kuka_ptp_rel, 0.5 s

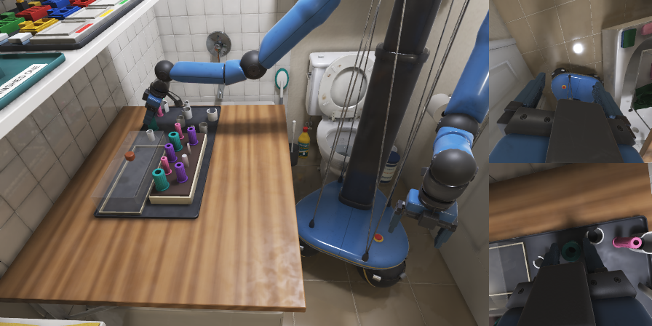R joints 65 39 55 0 -64 0, 366 -840 62, 21 -45 -87, -91 -42 0, 47. L joints -9 15 98 0 -113 9, 510 149 55, 0 0 -100, 0 -100 0, 94. Torso joints 668. Camera 1078 -10 683, -66 -37 -66, -46 89 -4

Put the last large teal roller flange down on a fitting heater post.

R: PTP_REL {A1 -0.03, A2 -0.34, A3 4.87, A4 -0.02, A5 -4.51, A6 0.04}
R: GRIP(31.9)
